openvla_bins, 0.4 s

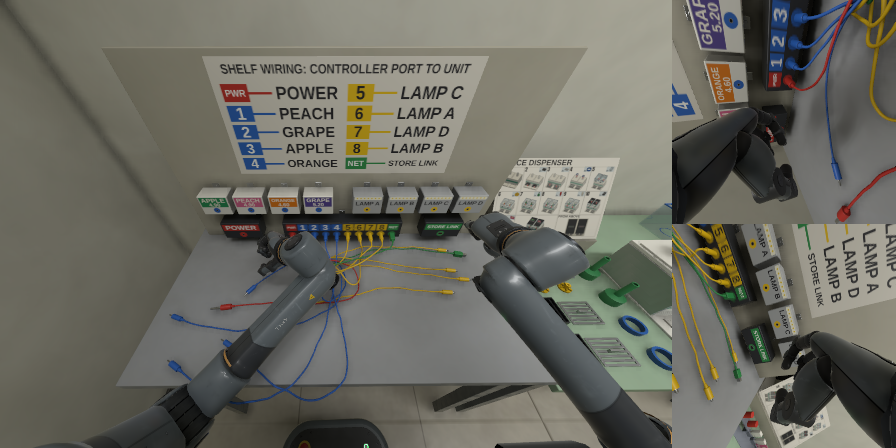R 364 49 538, 52 38 76, -25 -79 56, 16, tips 17 24 108, 26 68 109, 6 44 75, -13 40 67. L -202 104 620, -74 54 41, 7 66 -75, 16, tips 17 -24 108, 26 -69 109, 6 -44 75, -13 -40 67. Base. Camera 621, 0 -71 -70

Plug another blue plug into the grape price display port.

128 128 128 128 128 128 42 128 128 128 128 128 128 128 128 128 128 128 128 100 141 125 170 102 59 41 128 128 128 128 128 128 128 128 128 128 128 128 128 128 128
